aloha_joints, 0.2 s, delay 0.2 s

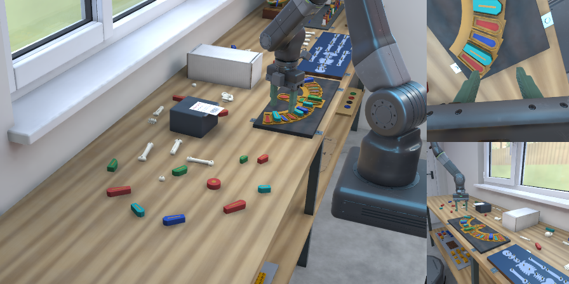R joints 29 39 101 -1 40 85, 402 -262 84, 0 -1 -100, -92 39 0, 58. Torso joints 427. Base. Camera 35 1392 833, 30 -83 -47, -94 -35 3
[0.499, 0.674, 1.768, -0.009, 0.696, 1.475, 0.53, 0.427, 0.000, 0.000, 0.000]

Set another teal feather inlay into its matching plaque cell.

[0.219, 0.646, 1.830, 0.000, 0.663, 1.782, 0.53, 0.427, 0.000, 0.000, -0.001]
